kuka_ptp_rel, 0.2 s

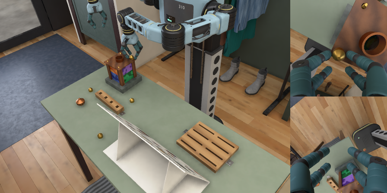R joints 89 97 -70 121 -80 106 55, 343 -415 250, 0 0 -100, -87 50 0, 34, tips 18 -25 132, 19 26 131, -19 25 131, -19 -25 131. L joints 92 -4 -89 91 -87 90 35, 341 -122 166, -2 -1 -100, 50 -86 0, 28, tips 18 22 131, 19 -22 131, -19 -21 131, -19 22 131. Torso joints 726. Base. Camera 988 817 895, -44 -59 -67, -75 66 -10

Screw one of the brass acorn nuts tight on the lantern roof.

R: GRIP(33.9)
L: PTP_REL {A1 0.49, A2 -0.53, A3 -0.33, A4 -1.24, A5 -0.27, A6 -0.73, A7 22.73}
